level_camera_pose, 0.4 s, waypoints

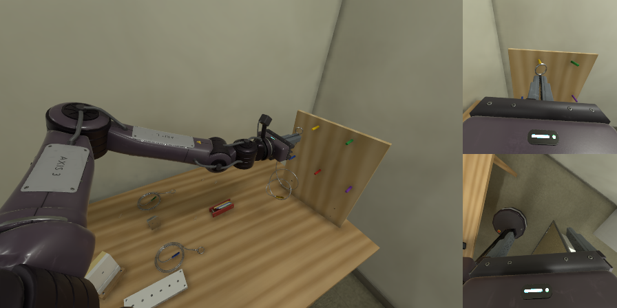R 595 203 -78, 0 100 0, 88 0 -47, 110. L 207 335 526, 84 10 54, 54 0 -84, 4. Base. Head 28 37. Camera 1461, 0 61 80, 100 0 0
R649551230500600500588500453110 L552584381584510554554500416004 B500500500 E500500

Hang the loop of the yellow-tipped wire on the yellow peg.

L560586384590503544544501410000
